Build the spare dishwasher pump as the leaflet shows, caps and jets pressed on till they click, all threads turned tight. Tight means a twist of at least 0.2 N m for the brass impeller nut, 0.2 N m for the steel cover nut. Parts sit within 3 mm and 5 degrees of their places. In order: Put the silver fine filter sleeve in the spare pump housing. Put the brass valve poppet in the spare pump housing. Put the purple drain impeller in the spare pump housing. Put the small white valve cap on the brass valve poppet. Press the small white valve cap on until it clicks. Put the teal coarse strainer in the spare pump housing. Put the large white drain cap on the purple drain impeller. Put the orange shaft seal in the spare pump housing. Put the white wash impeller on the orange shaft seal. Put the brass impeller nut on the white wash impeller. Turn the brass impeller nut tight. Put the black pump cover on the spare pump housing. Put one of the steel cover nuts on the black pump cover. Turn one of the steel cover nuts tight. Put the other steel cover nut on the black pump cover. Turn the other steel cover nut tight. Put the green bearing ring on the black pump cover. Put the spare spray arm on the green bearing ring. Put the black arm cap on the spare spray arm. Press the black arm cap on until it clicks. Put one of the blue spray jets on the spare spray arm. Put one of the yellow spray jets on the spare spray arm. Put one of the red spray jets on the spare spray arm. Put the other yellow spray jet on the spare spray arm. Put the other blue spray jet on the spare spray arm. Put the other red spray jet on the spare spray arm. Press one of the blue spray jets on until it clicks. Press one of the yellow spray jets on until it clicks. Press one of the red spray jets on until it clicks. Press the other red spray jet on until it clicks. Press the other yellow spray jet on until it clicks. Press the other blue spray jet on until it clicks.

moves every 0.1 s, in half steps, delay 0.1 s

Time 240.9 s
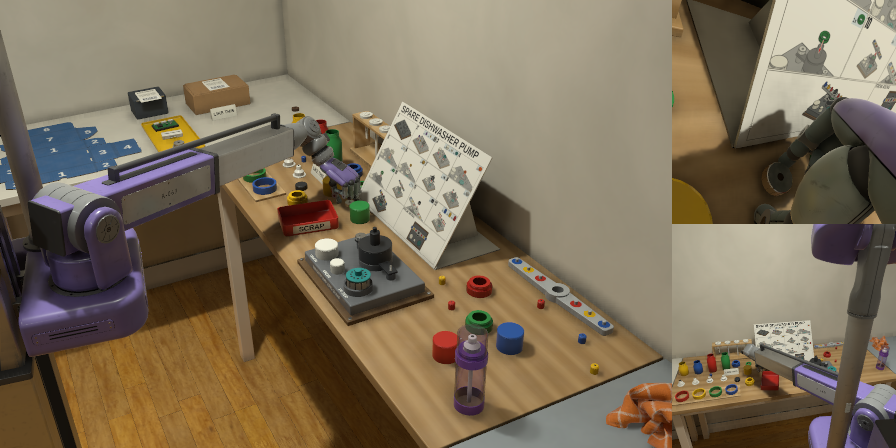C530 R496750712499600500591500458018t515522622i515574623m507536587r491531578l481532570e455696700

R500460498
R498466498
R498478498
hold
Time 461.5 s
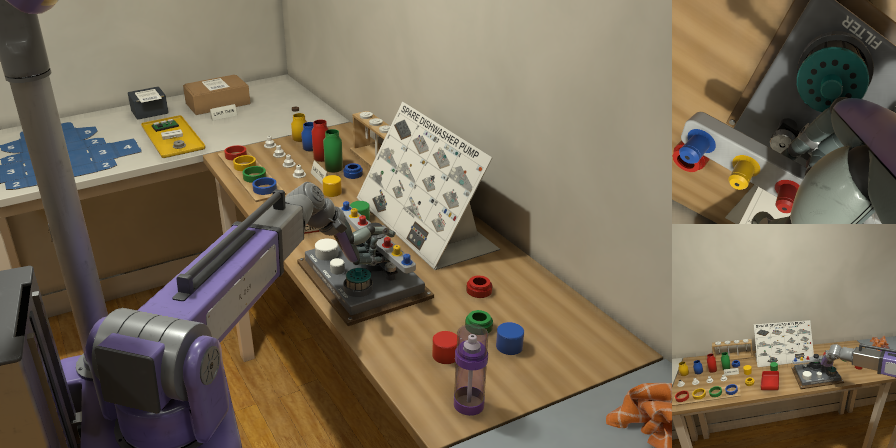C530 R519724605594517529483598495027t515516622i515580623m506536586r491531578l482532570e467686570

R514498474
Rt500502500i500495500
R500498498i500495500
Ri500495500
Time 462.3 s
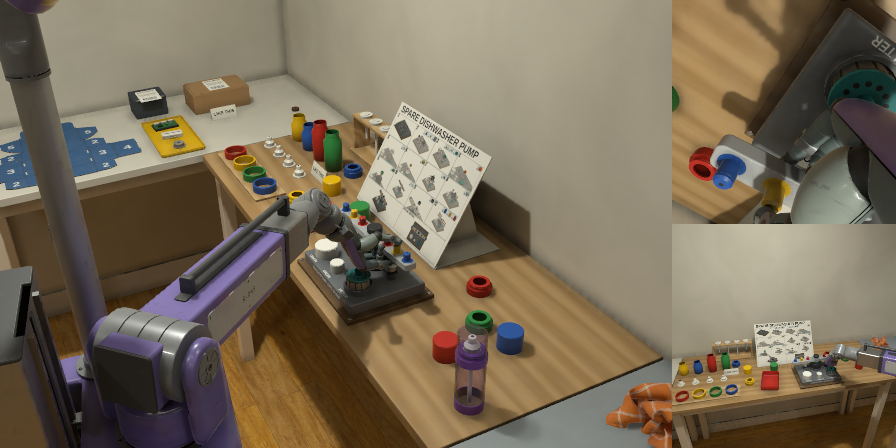C530 R521725600594517529483598495017t515520622i515569623m506536587r491531579l482532570e468686567

Rt503532489i505469490m500498496r501499496l501499497
Rt506547476i509454477m500498496r501499496l502499496
Rt507549473i509453474m500498496r500499496l502499496
Ri509452474m501498496r500499496l502500496
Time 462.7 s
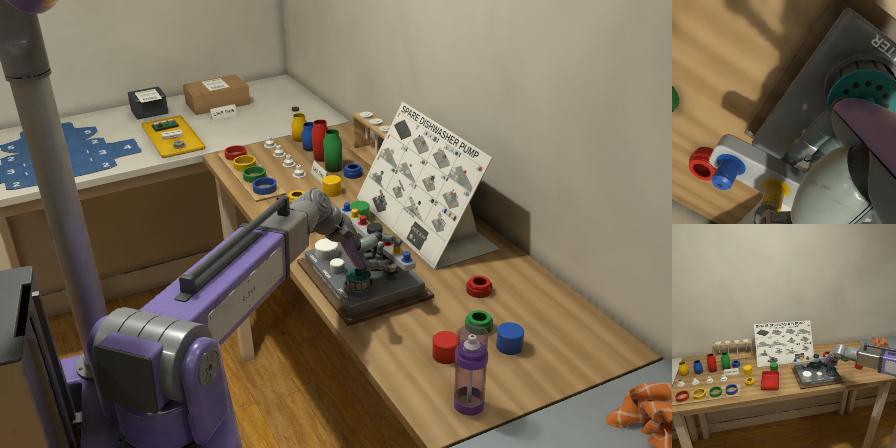C530 R521725600594517529483599495012t515523621i516565622m506535583r492530575l483531567e468686567

Rm501498496r500499496l501499496
Rt507546474i510451473m500499496r500499496l501499496
Rm500499496r500499496l500499496
Rt504533486i506465486m500499498r500500498l500500499
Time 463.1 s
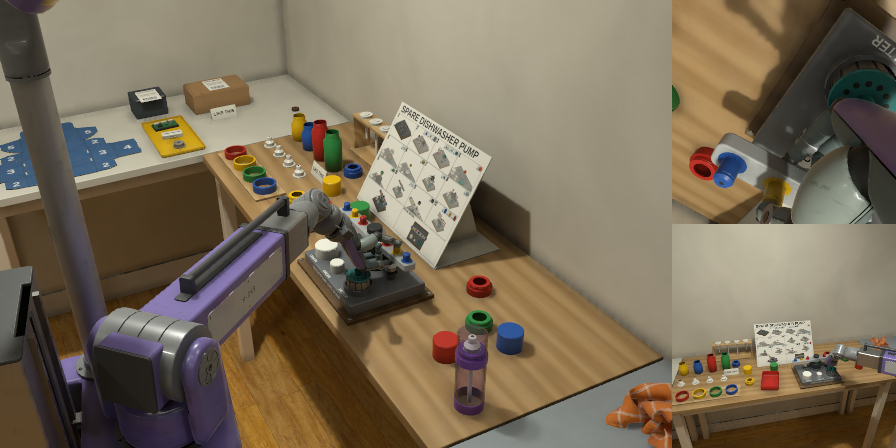C530 R521725600594517529484599495010t515524621i515566623m507533577r492529570l484530560e468686567

Rt501508498i501491498m500500501r500500501l500501502
R500498498t500500499i500501500m500501503r500501502
Rt500500499
Ri500501500m500500501r500500501
Rt501500500i500501500
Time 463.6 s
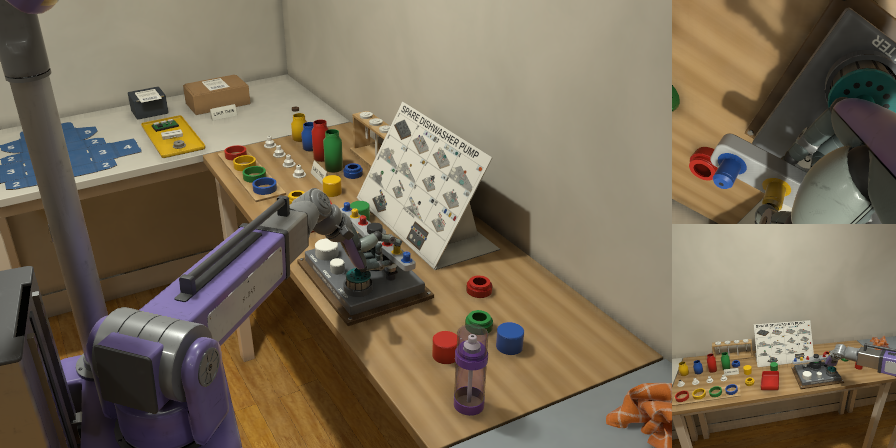C530 R521725600594517529483599495014t515521621i515569623m507533580r492530572l484531562e468686567

Rt500498500i500503500
Rt500493500i500509500m500501503r500501502l500500503
Rt500493501i500513500r500501503l499500504
Rt500496501i500508500m499503505l499500504
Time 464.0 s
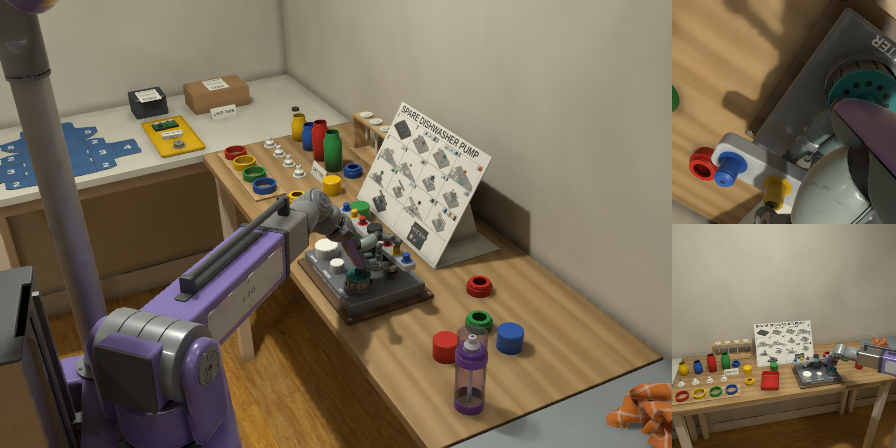C530 R521725600594517529483598495022t515517621i515575623m507533581r492530574l483531564e468686567

Ri500502500m499501503r499501503
Rt500501500i500498500m500502503l499502505
R506498483m500501502
R516498464m500501502
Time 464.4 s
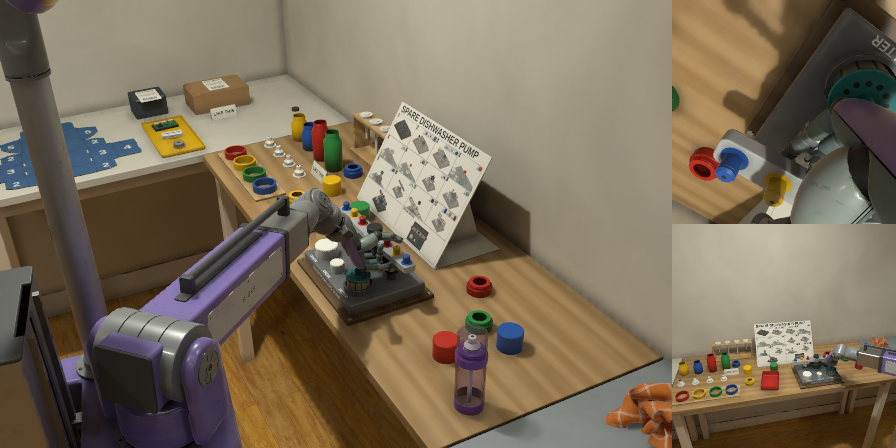C530 R521725600594517529483598495027t515515622i516580623m506535585r491531577l482532569e468686567

R520498453t500504500i499495500
R522498454i499494500
R515498466i500494500
Ri500496500
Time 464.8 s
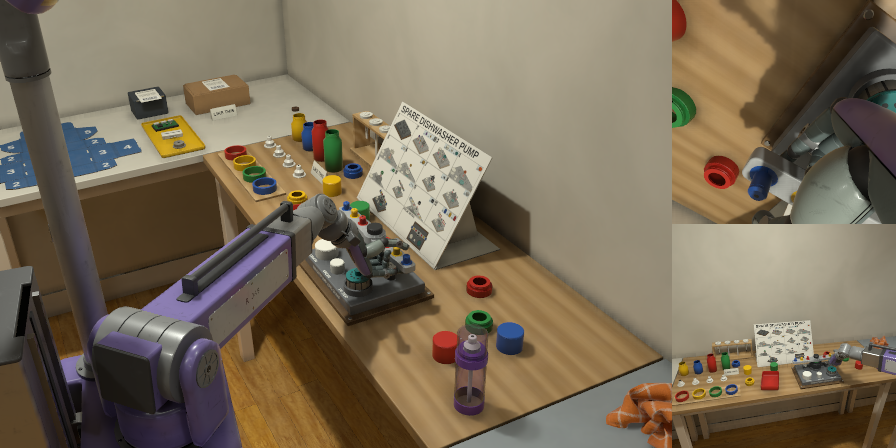C530 R525725592594517529483598495022t515519622i515575623m506536587r491531578l481532570e471685559

R501498494t500501500i500496500
Rt500502500i500496500
Rt500504500i500496500
Rt500504500i500496500
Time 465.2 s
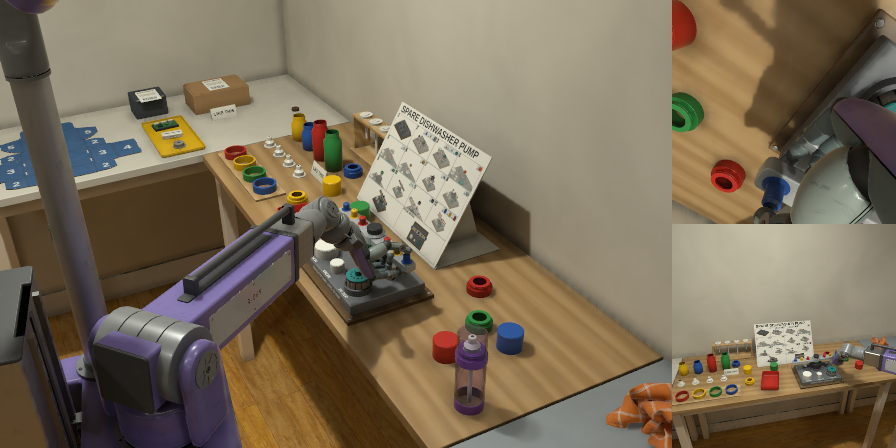C530 R525724591594517529483598495018t515520622i515570623m506536587r491531578l481532570e471685558

Rt500502500i500498500
Rt501516496i502483497m500499498r500499498l501500499
Rt504533487i506466488m500498496r501499496l502499496
Rt507548474i510452475m500498496
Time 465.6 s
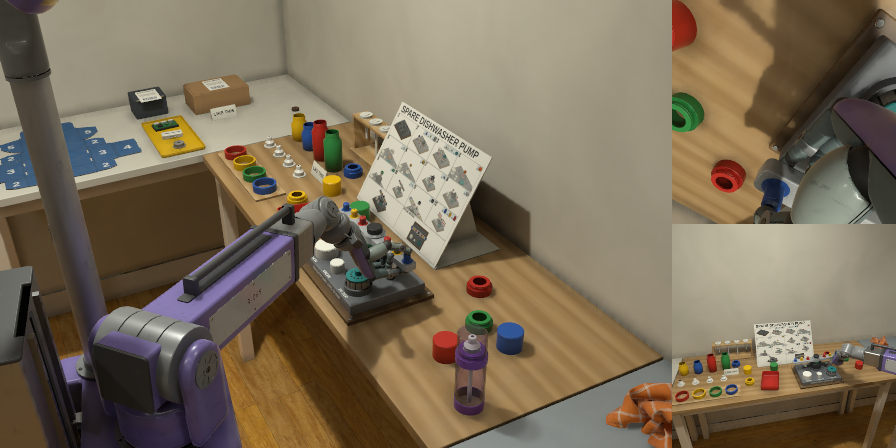C530 R525724591594517529483598495015t515521622i515567623m506536586r491531578l482532569e471685558

Rt507549473i510453475m500498496r500499496l502499496
Rt507549472i510453474m500498496r500499496l501499496
Rm500498496r500499496l501499496
Rt506546473i510451473m500499496r500499496l501499496
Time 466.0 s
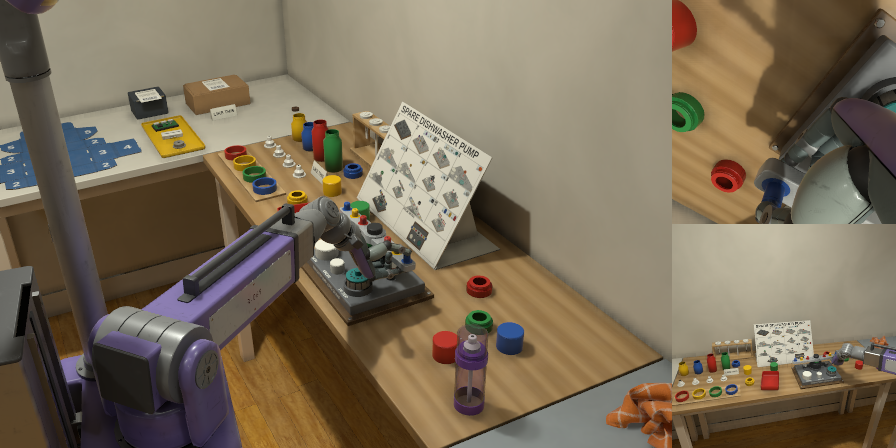C530 R525724591594517529483598495010t515525621i515567623m506533581r492530573l483531564e471685558

Rt506545474i511450472m500499496r500499496l501500496
Rm501499496r500499496
Rt506543476i510452475m501499496r500499496l500500498
R496498497t505537482i508458482m500499496r500499496l500500498
R493500496t503529488i506466488m500500496r500500496
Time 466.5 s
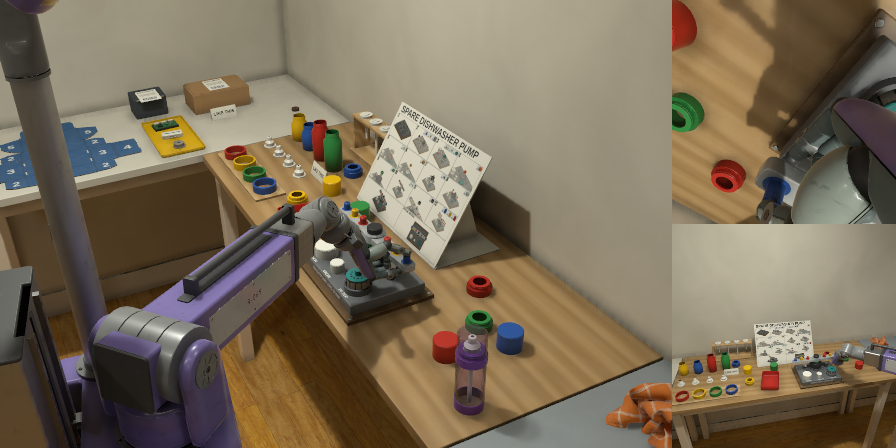C530 R525724591594517529483598495009t515525621i515568623m507531574r492528567l483530558e471685558

R493500494t502523492i504473492l500501499
Rt502521494i504476494m500501498r500500497l500501499
Rt501520494i503480495m500501498r500501497
Rt501519495i503482496m500501498
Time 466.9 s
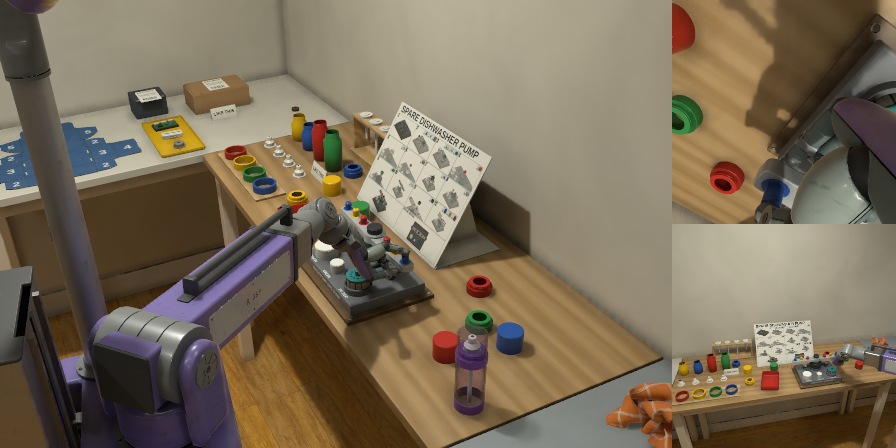C530 R524725590594517529483598495012t515522622i515566623m507532571r492528564l483531556e470686558

Rt501518495i502484496
Rt501513497i502489498
R500496498t500504499i500497499m500500501r500499500
Rt500499500i500501500
hold
Rt500499500
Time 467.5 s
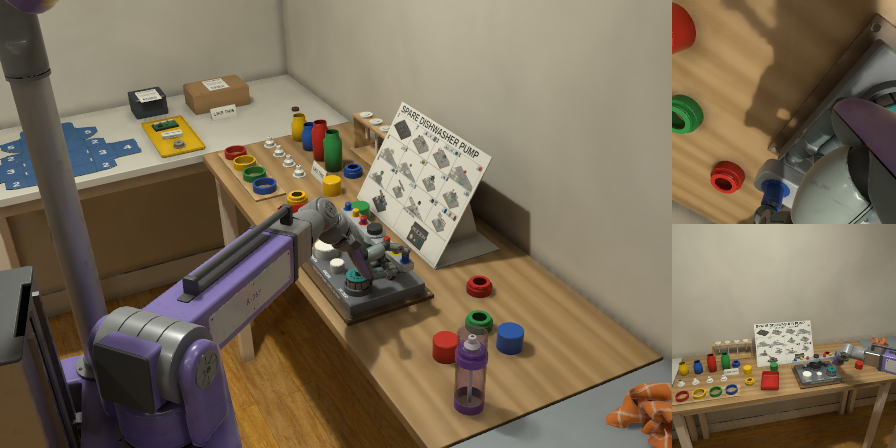C530 R524724590594517529483598495015t515520622i515568623m507533571r492528564l483531556e470685558

Rt500499500i500501500
Rt500497500i500503500r500501500
Rt500494499i500509500m500500503r499501505l500499504
Rt500495500i500510500m500499507r499500506l500500504
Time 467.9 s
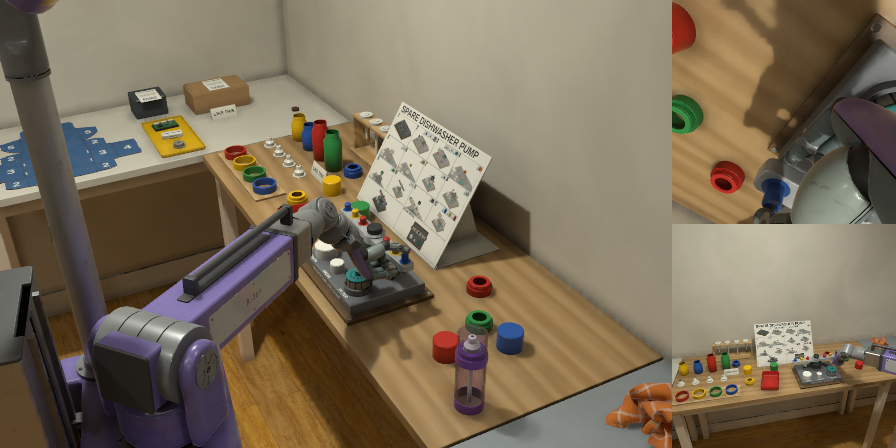C530 R524724590594517529483598495019t515518622i515572623m507533571r492528565l483531557e470685558

Rt500498500i500507500m499501506r499502510l499501507
Rm499502510l500500505
R498498498i500501500m499503509r500502507l500501509
R483494492t500497500i500504500m500501504r500501504l500501508
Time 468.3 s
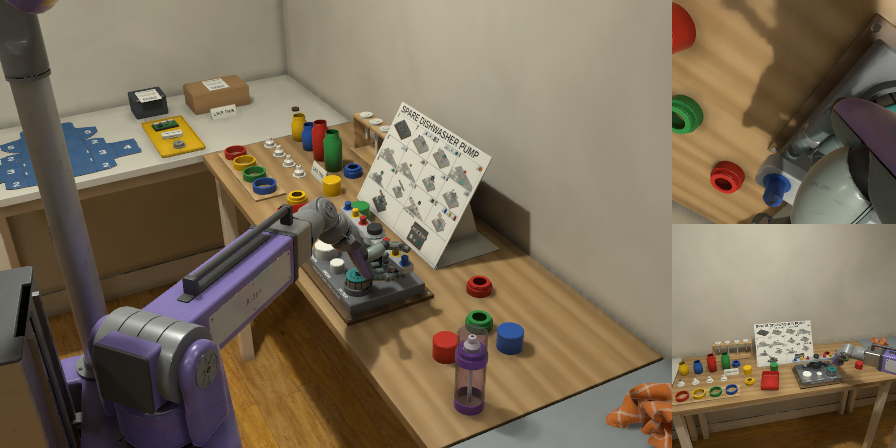C530 R524724590594517529483598495026t515515622i515579623m506534582r491530575l483531565e470685558

R460486486t500495500i500506500m500501503
R443462480t500495500m500501503r500501501
R441432480
R456420485m500501502
